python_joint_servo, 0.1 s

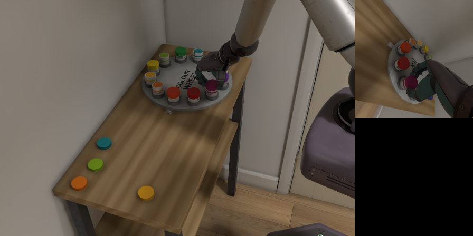R joints 0 44 -18 116 -25 -21 8, 530 -124 65, 2 -27 -96, 100 9 0, 36, tips 15 20 124, 24 71 125, 6 71 125, -10 43 56, -22 42 51. Torso joints 701. Base. Camera 11 785 848, 44 -60 -66, -83 -56 -4
arm.servo_j([-0.006, 0.770, -0.313, 2.026, -0.429, -0.362, 0.136])
arm.gripper.move(0.036)
arm.move_thumb(0.015, 0.020, 0.124)
arm.move_index(0.024, 0.071, 0.125)
arm.move_middle(0.006, 0.071, 0.125)
arm.move_ring(-0.010, 0.043, 0.056)
arm.move_little(-0.022, 0.042, 0.051)
torso.move(0.701)
base.move(0.000, 0.000, 0.000)

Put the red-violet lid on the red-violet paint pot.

arm.servo_j([0.313, 0.758, -0.043, 1.983, -0.705, -0.306, 0.292])
arm.gripper.move(0.021)
arm.move_thumb(0.016, 0.033, 0.122)
arm.move_index(0.023, 0.063, 0.124)
arm.move_middle(0.006, 0.066, 0.123)
arm.move_ring(-0.010, 0.042, 0.056)
arm.move_little(-0.021, 0.041, 0.051)
